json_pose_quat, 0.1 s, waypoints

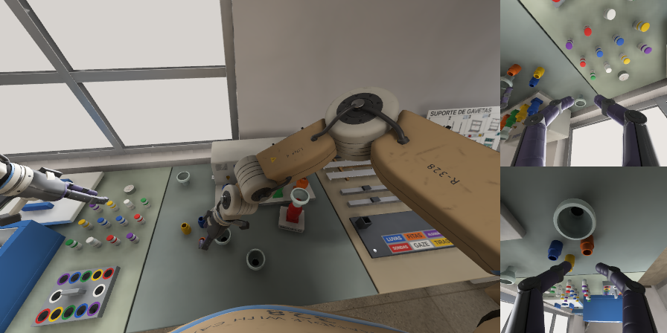R 330 108 90, 10 50 -86, -98 19 0, 37, tips 0 -27 146, 0 27 147. L 411 381 222, 36 -22 -91, 52 85 0, 30, tips 0 24 146, 0 -23 146. Base. Head -7 45. Camera 98 -7 611, 69 -9 -72, -12 -99 0
{"right": {"position": [0.330, 0.108, 0.090], "rotation": [0.204, -0.613, 0.745, 0.167], "gripper": 0.037, "thumb": [0.000, -0.027, 0.146], "index": [0.000, 0.027, 0.147]}, "left": {"position": [0.411, 0.381, 0.222], "rotation": [0.208, 0.265, 0.940, -0.057], "gripper": 0.030, "thumb": [0.000, 0.024, 0.146], "index": [0.000, -0.023, 0.146]}, "base": [0.000, 0.000, 0.000], "head": [-0.122, 0.794]}

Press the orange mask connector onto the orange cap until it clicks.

{"right": {"position": [0.324, 0.118, 0.072], "rotation": [0.205, -0.644, 0.714, 0.183], "index": [0.000, 0.027, 0.146]}, "left": {"rotation": [0.212, 0.265, 0.939, -0.059], "index": [0.000, -0.022, 0.146]}, "head": [-0.126, 0.794]}
